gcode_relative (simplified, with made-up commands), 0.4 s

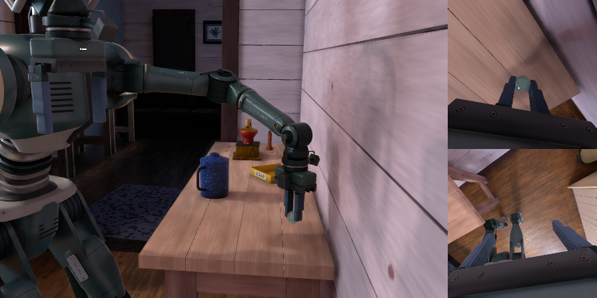R 331 -252 364, 0 0 -100, 0 -100 0, 110. L 565 274 65, 1 0 -100, 80 -60 1, 25. Base. Camera 790 -777 460, -36 91 -21, 93 37 1

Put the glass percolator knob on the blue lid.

T2 G91 G1 X-37.1 Y28.1 Z18.2 A-0.3 B0.0 C28.7 S0.3
